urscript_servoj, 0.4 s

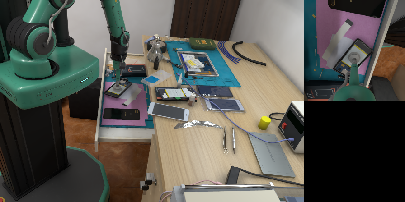R joints -94 38 20 101 0 21 -55, 31 392 9, 0 -1 -100, -51 -86 0, 0. Torso joints 582. Camera 771 -365 744, -46 66 -59, 76 64 11
servoj([-1.6444, 0.6697, 0.3442, 1.7670, -0.0047, 0.3670, -0.9584])
rq_move(255)
set_torso([0.582])

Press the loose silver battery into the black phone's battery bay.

servoj([-1.6429, 0.6654, 0.3441, 1.7708, -0.0027, 0.3672, -0.9616])
